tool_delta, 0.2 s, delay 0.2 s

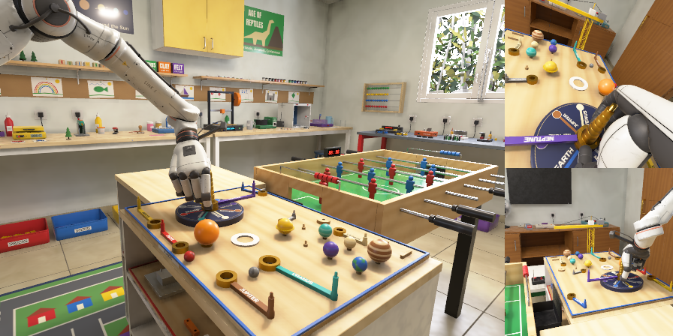R -115 290 810, 21 98 2, 15 -1 -99, 20, tips 25 39 154, 25 96 156, 9 64 89, -15 60 80, -31 59 73. Base. Camera 1101, 1 21 98, 100 -2 0

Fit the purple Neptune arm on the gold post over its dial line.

R500500502500500500504t500496500i500502500m500499500r500500499l501500501 B500500500
